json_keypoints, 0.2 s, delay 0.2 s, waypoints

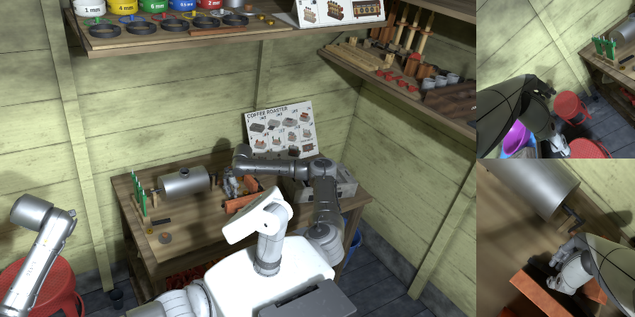R 699 -270 60, -38 -4 -93, 92 10 -38, 21, tips 16 32 134, 25 69 136, 7 69 135, -11 44 71. L 483 470 321, 0 0 -100, -100 0 0, 104, tips 9 10 133, 25 -112 135, 7 -113 135, -11 -113 131. Base. Camera -444 415 1202, 70 -43 -58, -48 -88 7
{"right": {"points": [743.8, -265.5, 170.6, 680.1, -272.2, 67.2, 717.5, -268.3, 51.8], "thumb": [15.5, 32.1, 134.2], "index": [25.3, 68.9, 135.6], "middle": [6.6, 68.9, 135.0], "ring": [-10.6, 43.7, 71.4]}, "left": {"points": [483.5, 470.2, 441.2, 421.4, 470.1, 321.3, 545.1, 470.1, 321.1], "thumb": [8.8, 9.9, 133.1], "index": [24.9, -112.5, 134.8], "middle": [6.5, -112.5, 135.3], "ring": [-11.3, -113.2, 131.3]}, "base": [0.0, 0.0, 0.000]}

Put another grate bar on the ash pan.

{"right": {"points": [744.4, -264.1, 144.8, 679.7, -270.5, 41.6, 719.8, -266.5, 25.4], "thumb": [15.7, 30.4, 134.2], "index": [25.4, 70.6, 135.7], "middle": [6.6, 71.1, 135.1], "ring": [-10.6, 43.7, 70.5]}, "left": {"points": [483.9, 469.6, 441.2, 421.9, 469.6, 321.3, 545.6, 469.6, 321.2]}, "base": [0.6, 0.5, 0.000]}
